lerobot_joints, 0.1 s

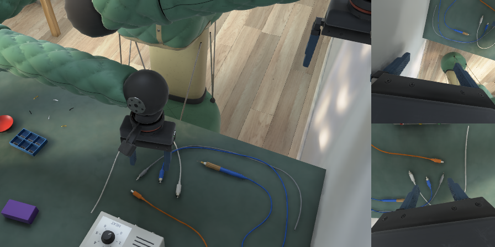R joints 96 6 -90 93 -91 89 -101, 701 243 79, 12 1 -99, 16 -99 1, 70. L joints 107 -19 70 112 -115 -107 -99, 537 575 335, 0 0 -100, 0 -100 0, 110. Torso joints 479. Camera 1098 468 779, -59 -21 -78, -33 94 0
{"right_j1.pos": 96.3, "right_j2.pos": 5.6, "right_j3.pos": -90.1, "right_j4.pos": 93.3, "right_j5.pos": -91.1, "right_j6.pos": 89.0, "right_j7.pos": -101.3, "right_grip.pos": 64, "left_j1.pos": 106.5, "left_j2.pos": -18.8, "left_j3.pos": 69.6, "left_j4.pos": 111.6, "left_j5.pos": -114.5, "left_j6.pos": -107.0, "left_j7.pos": -99.3, "left_grip.pos": 100, "t1.pos": 478.7}

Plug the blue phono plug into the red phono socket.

{"right_j1.pos": 94.5, "right_j2.pos": 4.4, "right_j3.pos": -91.1, "right_j4.pos": 93.5, "right_j5.pos": -91.9, "right_j6.pos": 87.8, "right_j7.pos": -102.0, "right_grip.pos": 32, "left_j1.pos": 106.5, "left_j2.pos": -18.9, "left_j3.pos": 69.6, "left_j4.pos": 111.7, "left_j5.pos": -114.6, "left_j6.pos": -107.0, "left_j7.pos": -99.3, "left_grip.pos": 100, "t1.pos": 478.7}
